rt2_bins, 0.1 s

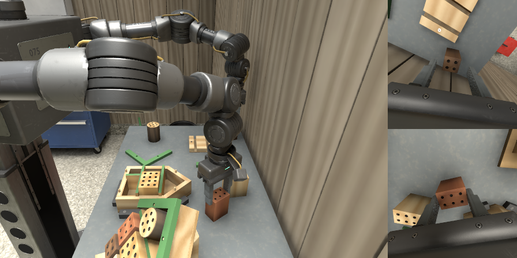R 604 -123 923, 0 0 -100, -72 -69 0, 54. L 647 308 960, 0 0 -100, -41 91 0, 63. Base. Camera 590 -610 1392, -10 87 -48, 99 12 1

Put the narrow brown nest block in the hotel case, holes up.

0 125 129 136 128 128 126 154 128 128 128 128 128 128 110 128 128 128
